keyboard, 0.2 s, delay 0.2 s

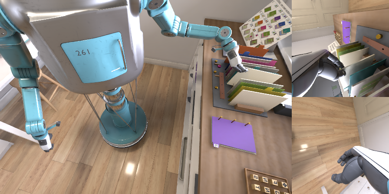R -587 845 230, -37 84 40, 8 46 -88, 40, tips 15 19 125, 21 74 125, 4 75 126. L 537 542 539, 81 57 -15, 19 -1 98, 0, tips 15 -41 124, 22 -53 125, 3 -54 125. Base. Camera 1464, 0 84 55, 100 0 0

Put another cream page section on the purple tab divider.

L> r48
